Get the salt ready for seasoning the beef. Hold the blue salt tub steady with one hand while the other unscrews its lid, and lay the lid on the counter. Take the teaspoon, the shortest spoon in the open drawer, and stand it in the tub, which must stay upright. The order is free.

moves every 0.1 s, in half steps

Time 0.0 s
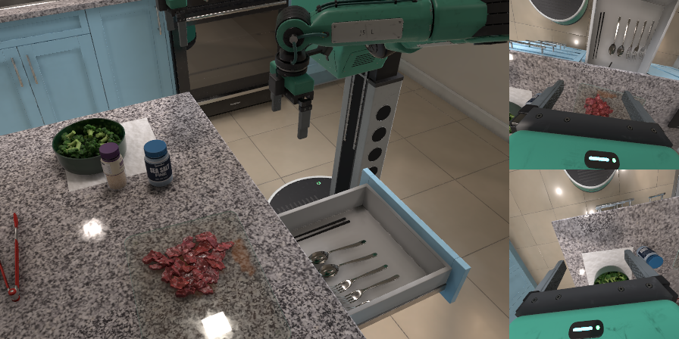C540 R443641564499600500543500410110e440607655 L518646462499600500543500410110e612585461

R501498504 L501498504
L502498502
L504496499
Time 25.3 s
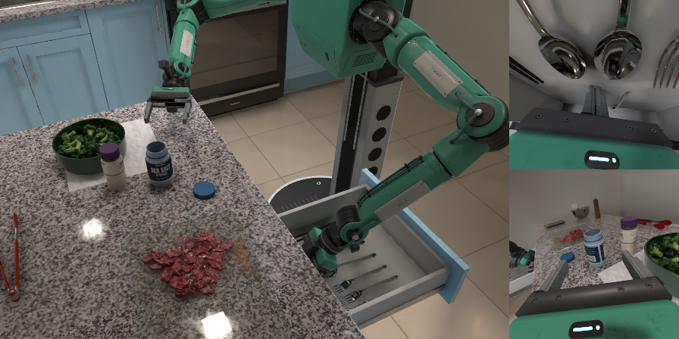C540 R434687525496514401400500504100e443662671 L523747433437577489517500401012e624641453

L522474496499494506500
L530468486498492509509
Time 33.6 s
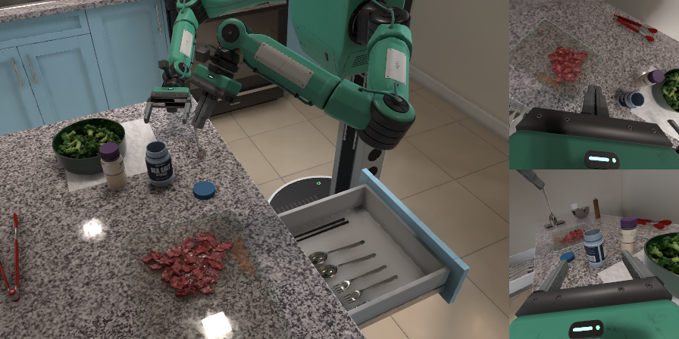C540 R434687525496514401400500504100e442661671 L464651467455578457432501573002e568636450

L413482575489554517500e461504510
L413482575489554518500e465504509
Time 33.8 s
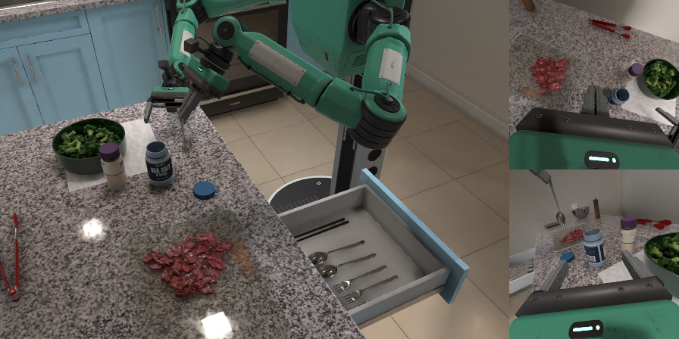C540 R434687525496514401400500504100e442661671 L454649474443574464447500585002e564637451

L418488570491548518500
L425494562495538515500
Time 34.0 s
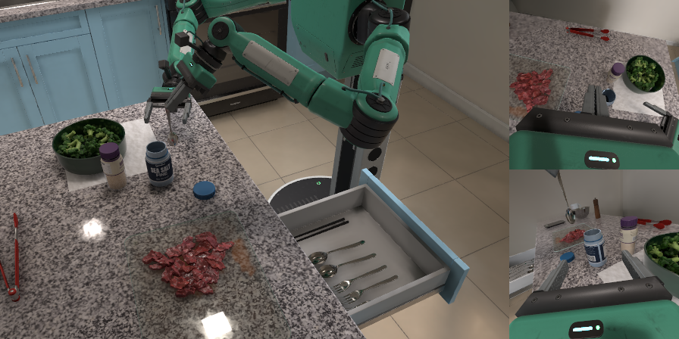C540 R434687525496514401400500504100e442661671 L446648481433569472462501593002e560637452

L435500550498528511500
L443504542498522509500
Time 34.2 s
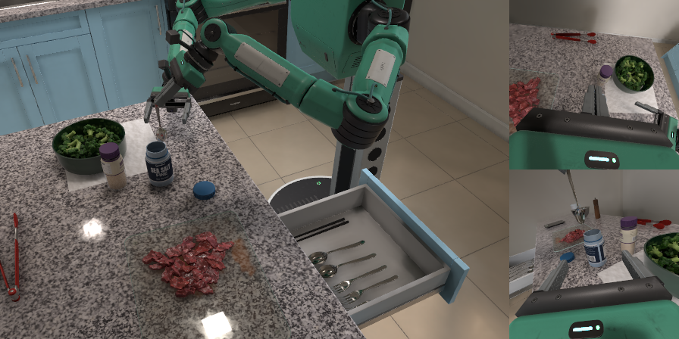C540 R434687525496514401400500504100e442661671 L439649486429567478471500596002e556639453

L457506531499514506500
L472504524499508504500
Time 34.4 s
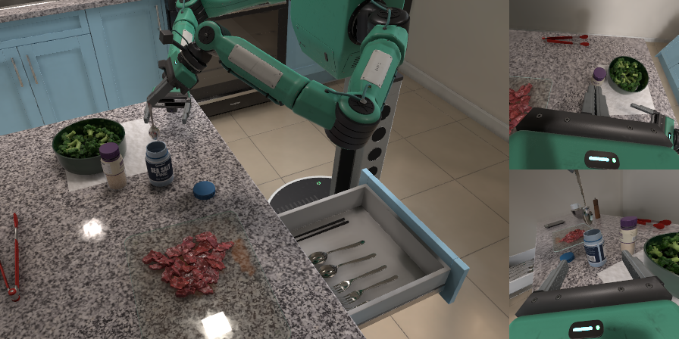C540 R434687525496514401400500504100e442661671 L435649489427565481475500597002e553640455

L488500513500504502500
L497498507500502502500
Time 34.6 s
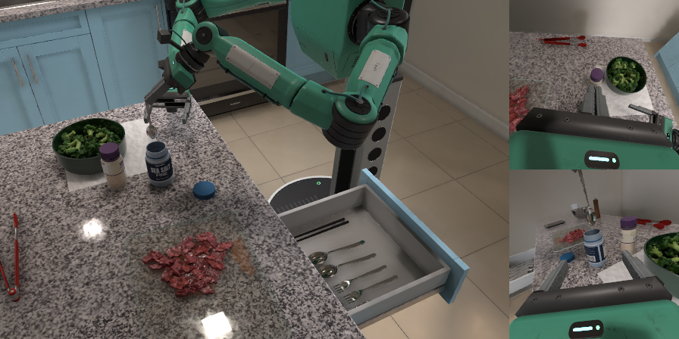C540 R434687525496514401400500504100e442661671 L433649490426565482477500597002e551640455

L502498502
hold
